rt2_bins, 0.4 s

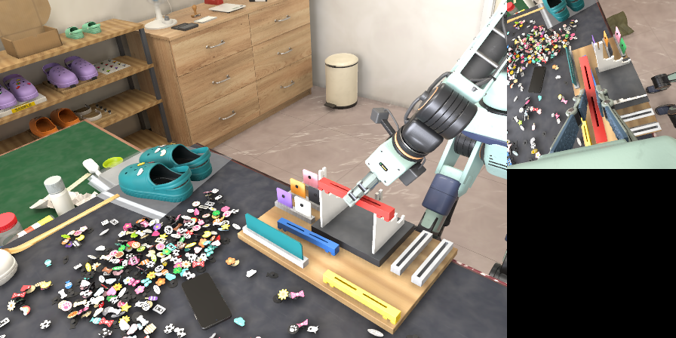R 624 -75 224, 0 -56 -83, -100 1 -1, 19. Base. Camera 1229 338 771, -53 -65 -54, -72 68 -11

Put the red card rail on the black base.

0 61 114 134 129 128 131 255 128 128 128
